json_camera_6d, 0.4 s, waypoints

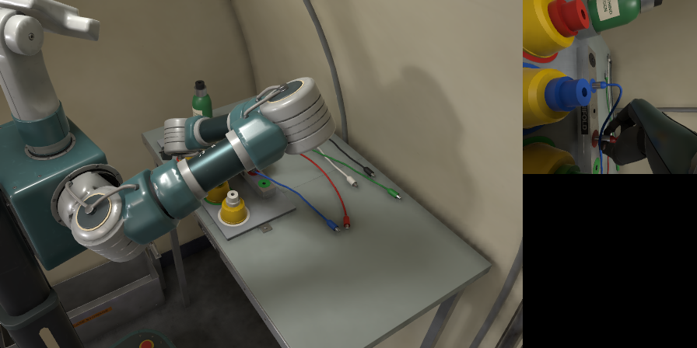R -21 -27 1118, 65 63 44, 29 -73 61, 1, tips 14 34 124, 17 57 126, 7 45 63, -10 42 56, -21 38 54. Base. Camera 794, 0 -74 -67
{"arm": {"position": [-0.021, -0.027, 1.118], "rotation": [-0.705, 0.266, 0.658, 0.295, -0.734, 0.612], "gripper": 0.001, "thumb": [0.014, 0.034, 0.124], "index": [0.017, 0.057, 0.126], "middle": [0.007, 0.045, 0.063], "ring": [-0.010, 0.042, 0.056], "little": [-0.021, 0.038, 0.054]}, "base": [0.000, 0.000, 0.000]}

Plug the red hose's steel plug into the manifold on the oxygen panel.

{"arm": {"position": [-0.025, -0.026, 1.120], "rotation": [-0.607, 0.354, 0.711, 0.279, -0.743, 0.608], "gripper": 0.000, "thumb": [0.019, 0.049, 0.120], "index": [0.019, 0.042, 0.121], "middle": [0.007, 0.045, 0.063], "ring": [-0.010, 0.041, 0.056], "little": [-0.020, 0.038, 0.055]}, "base": [0.000, 0.000, 0.000]}
